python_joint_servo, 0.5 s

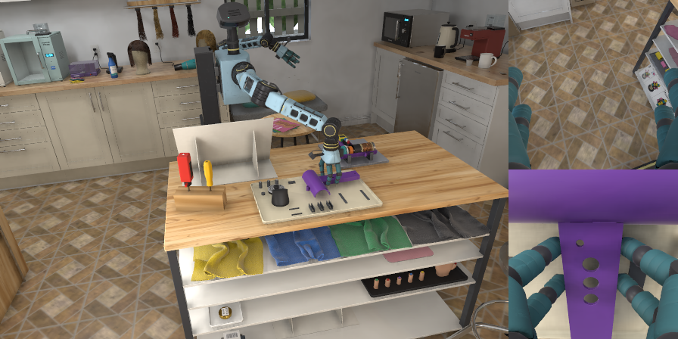R joints 108 89 -134 59 -76 68 55, 323 -690 36, -1 0 -100, -2 100 0, 42, tips 19 -31 133, 19 28 131, -19 27 132, -19 -31 131. L joints 81 99 -64 139 -100 52 -60, 464 275 315, 75 -25 -61, -32 -95 0, 112, tips 19 66 131, 19 -66 131, -19 -66 131, -19 66 131. Torso joints 686. Base. Camera -185 -1964 793, 13 88 -46, 98 -18 -6
right.servo_j([1.887, 1.553, -2.337, 1.021, -1.323, 1.195, 0.967])
right.gripper.move(0.042)
right.move_thumb(0.019, -0.031, 0.133)
right.move_index(0.019, 0.028, 0.131)
right.move_middle(-0.019, 0.027, 0.132)
right.move_ring(-0.019, -0.031, 0.131)
left.servo_j([1.411, 1.725, -1.112, 2.430, -1.737, 0.912, -1.050])
left.gripper.move(0.112)
left.move_thumb(0.019, 0.066, 0.131)
left.move_index(0.019, -0.066, 0.131)
left.move_middle(-0.019, -0.066, 0.131)
left.move_ring(-0.019, 0.066, 0.131)
torso.move(0.686)
base.move(0.000, 0.000, 0.000)

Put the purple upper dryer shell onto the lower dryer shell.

right.servo_j([1.937, 1.595, -2.268, 1.053, -1.414, 1.283, 0.988])
right.gripper.move(0.027)
right.move_thumb(0.019, -0.024, 0.130)
right.move_index(0.019, 0.027, 0.132)
right.move_middle(-0.019, 0.027, 0.131)
right.move_ring(-0.019, -0.018, 0.129)
